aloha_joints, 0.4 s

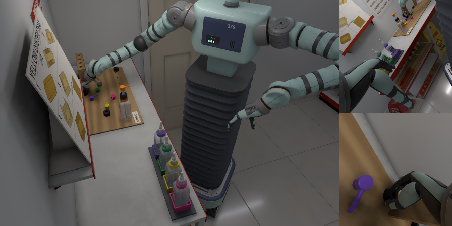R joints -4 48 11 70 32 -63 45, 309 -697 26, -22 -22 -95, 72 -70 0, 30, tips 13 16 105, 17 59 106, 3 59 105. L joints 65 85 -90 131 78 -30 13, 337 210 182, 0 0 -100, -50 87 0, 81, tips 13 10 103, 18 -89 104, 3 -90 105. Torso joints 402. Base. Camera 1122 280 879, -68 -35 -65, -47 89 1
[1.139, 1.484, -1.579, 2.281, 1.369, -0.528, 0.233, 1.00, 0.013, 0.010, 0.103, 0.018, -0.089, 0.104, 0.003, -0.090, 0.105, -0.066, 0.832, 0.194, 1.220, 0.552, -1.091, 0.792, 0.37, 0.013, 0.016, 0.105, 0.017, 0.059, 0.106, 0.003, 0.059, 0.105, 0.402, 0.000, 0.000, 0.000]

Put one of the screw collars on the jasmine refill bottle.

[1.138, 1.484, -1.579, 2.281, 1.369, -0.527, 0.233, 1.00, 0.013, 0.010, 0.103, 0.018, -0.089, 0.104, 0.003, -0.090, 0.105, -0.075, 0.840, 0.201, 1.238, 0.575, -1.103, 0.782, 0.17, 0.014, 0.029, 0.102, 0.017, 0.049, 0.104, 0.003, 0.054, 0.104, 0.402, 0.000, 0.000, 0.000]
